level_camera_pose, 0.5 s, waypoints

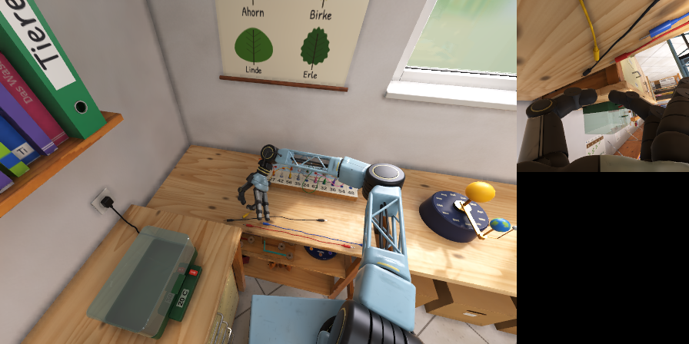R -63 841 590, -45 70 -55, 65 -17 -74, 17, tips 0 -21 157, 30 124 158, 0 19 160, -30 124 157. Base. Camera 932, 0 72 70, 100 0 0
R484710397455570445565483426017t500500500i500500500m500500500r500500500 B500500500

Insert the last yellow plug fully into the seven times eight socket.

R485729398454570445565484426017r500500501
